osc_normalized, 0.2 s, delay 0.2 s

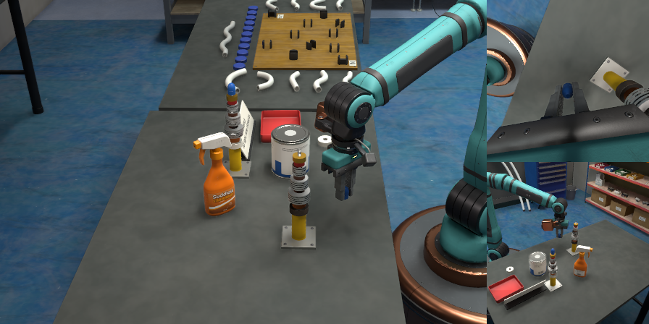R 532 216 97, 0 0 -100, 87 49 0, 18. Camera 939 1421 967, -12 -84 -53, -99 17 -4

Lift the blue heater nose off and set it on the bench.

[-0.011, -0.002, -0.144, 0.000, 0.000, 0.000, 1.00]
